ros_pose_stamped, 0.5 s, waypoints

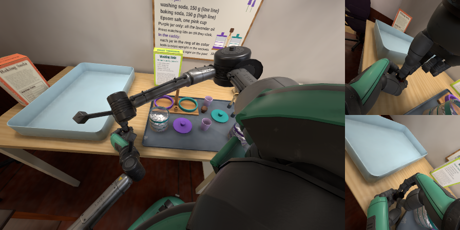R 459 -139 75, 0 2 -100, 94 -33 0, 14, tips 14 30 124, 24 58 126, 6 60 126, -10 43 56, -22 42 51. L 469 -152 31, 60 -70 -39, -76 -65 1, 0, tips 17 -37 122, 17 -52 122, 6 -46 60, -10 -43 55, -22 -42 51. Base. Head -42 42. Camera 115 -56 494, 46 -50 -73, -66 -74 8
right_pose: {position: {x: 0.4586, y: -0.1393, z: 0.0752}, orientation: {x: -0.816, y: -0.578, z: -0.006, w: 0.007}}
right_gripper: {position: 0.0137}
right_thumb: {thumb_x: 0.0140, thumb_y: 0.0304, thumb_z: 0.1244}
right_index: {index_x: 0.0242, index_y: 0.0580, index_z: 0.1256}
right_middle: {middle_x: 0.0065, middle_y: 0.0602, middle_z: 0.1257}
right_ring: {ring_x: -0.0100, ring_y: 0.0430, ring_z: 0.0557}
right_little: {little_x: -0.0219, little_y: 0.0419, little_z: 0.0508}
left_pose: {position: {x: 0.4688, y: -0.1522, z: 0.0306}, orientation: {x: 0.759, y: -0.346, z: 0.499, w: 0.234}}
left_gripper: {position: 0.0000}
left_thumb: {thumb_x: 0.0169, thumb_y: -0.0373, thumb_z: 0.1217}
left_index: {index_x: 0.0170, index_y: -0.0516, index_z: 0.1221}
left_middle: {middle_x: 0.0061, middle_y: -0.0462, middle_z: 0.0602}
left_ring: {ring_x: -0.0099, ring_y: -0.0429, ring_z: 0.0554}
left_little: {little_x: -0.0220, little_y: -0.0422, little_z: 0.0505}
base: {forward: 0.0000, left: 0.0000, turn_left: 0.000}
head: {pan: -0.733, tilt: 0.734}

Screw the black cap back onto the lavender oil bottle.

right_pose: {position: {x: 0.4580, y: -0.1386, z: 0.0748}, orientation: {x: -0.936, y: -0.353, z: -0.003, w: 0.004}}
right_gripper: {position: 0.0006}
right_thumb: {thumb_x: 0.0189, thumb_y: 0.0424, thumb_z: 0.1204}
right_index: {index_x: 0.0222, index_y: 0.0490, index_z: 0.1225}
right_middle: {middle_x: 0.0062, middle_y: 0.0537, middle_z: 0.1230}
right_ring: {ring_x: -0.0100, ring_y: 0.0426, ring_z: 0.0559}
right_little: {little_x: -0.0211, little_y: 0.0411, little_z: 0.0513}
left_pose: {position: {x: 0.4699, y: -0.1521, z: 0.0286}, orientation: {x: 0.760, y: -0.346, z: 0.498, w: 0.234}}
left_thumb: {thumb_x: 0.0141, thumb_y: -0.0656, thumb_z: 0.1076}
left_index: {index_x: 0.0202, index_y: -0.0364, index_z: 0.1150}
left_middle: {middle_x: 0.0062, middle_y: -0.0453, middle_z: 0.0626}
left_ring: {ring_x: -0.0102, ring_y: -0.0425, ring_z: 0.0558}
left_little: {little_x: -0.0218, little_y: -0.0423, little_z: 0.0507}
base: {forward: 0.0001, left: 0.0002, turn_left: 0.001}
